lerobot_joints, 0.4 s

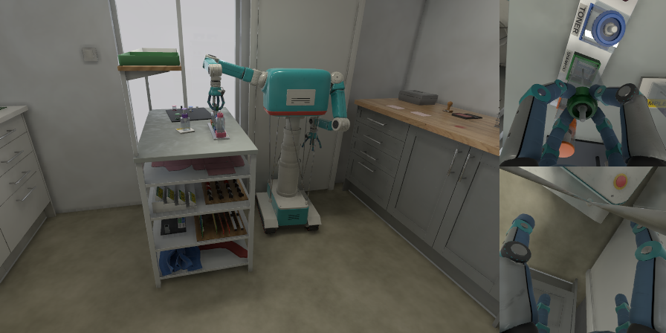R joints -34 7 -26 122 -6 -87 28, 130 -214 579, -1 0 -100, 98 -21 -1, 126, tips 0 -73 123, 72 0 123, 0 72 123, -72 0 123. L joints 88 102 96 107 74 85 -28, -237 553 984, 0 0 -100, -95 31 0, 26, tips 0 19 122, 20 0 122, 0 -21 122, -20 0 122. Torso joints 390. Base. Camera -1876 575 1356, 90 -13 -42, -13 -99 2
{"right_j1.pos": -33.7, "right_j2.pos": 7.1, "right_j3.pos": -25.8, "right_j4.pos": 121.6, "right_j5.pos": -6.2, "right_j6.pos": -86.6, "right_j7.pos": 28.3, "right_grip.pos": 100, "right_thumb_x.pos": 0.0, "right_thumb_y.pos": -72.6, "right_thumb_z.pos": 123.2, "right_index_x.pos": 72.4, "right_index_y.pos": 0.0, "right_index_z.pos": 123.3, "right_middle_x.pos": 0.0, "right_middle_y.pos": 72.4, "right_middle_z.pos": 123.3, "right_ring_x.pos": -72.4, "right_ring_y.pos": 0.0, "right_ring_z.pos": 123.3, "left_j1.pos": 88.1, "left_j2.pos": 102.4, "left_j3.pos": 96.2, "left_j4.pos": 106.8, "left_j5.pos": 74.0, "left_j6.pos": 85.0, "left_j7.pos": -28.3, "left_grip.pos": 21, "left_thumb_x.pos": 0.0, "left_thumb_y.pos": 18.8, "left_thumb_z.pos": 122.3, "left_index_x.pos": 19.7, "left_index_y.pos": 0.0, "left_index_z.pos": 122.1, "left_middle_x.pos": 0.0, "left_middle_y.pos": -20.7, "left_middle_z.pos": 122.1, "left_ring_x.pos": -19.9, "left_ring_y.pos": 0.0, "left_ring_z.pos": 122.4, "t1.pos": 390.1, "forward.pos": 0.0, "left.pos": 0.0, "turn_left.pos": 0.0}

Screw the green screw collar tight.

{"right_j1.pos": -33.7, "right_j2.pos": 7.1, "right_j3.pos": -25.8, "right_j4.pos": 121.6, "right_j5.pos": -6.2, "right_j6.pos": -86.6, "right_j7.pos": 28.3, "right_grip.pos": 100, "right_thumb_x.pos": 0.0, "right_thumb_y.pos": -72.5, "right_thumb_z.pos": 123.2, "right_index_x.pos": 72.3, "right_index_y.pos": 0.0, "right_index_z.pos": 123.3, "right_middle_x.pos": 0.0, "right_middle_y.pos": 72.3, "right_middle_z.pos": 123.3, "right_ring_x.pos": -72.3, "right_ring_y.pos": 0.0, "right_ring_z.pos": 123.3, "left_j1.pos": 90.4, "left_j2.pos": 102.4, "left_j3.pos": 94.3, "left_j4.pos": 107.0, "left_j5.pos": 74.0, "left_j6.pos": 84.6, "left_j7.pos": -77.7, "left_grip.pos": 9, "left_thumb_x.pos": 0.0, "left_thumb_y.pos": 3.0, "left_thumb_z.pos": 114.4, "left_index_x.pos": -1.3, "left_index_y.pos": 0.0, "left_index_z.pos": 111.1, "left_middle_x.pos": 0.0, "left_middle_y.pos": 0.3, "left_middle_z.pos": 111.1, "left_ring_x.pos": 2.1, "left_ring_y.pos": 0.0, "left_ring_z.pos": 110.4, "t1.pos": 390.1, "forward.pos": 0.0, "left.pos": 0.0, "turn_left.pos": 0.0}
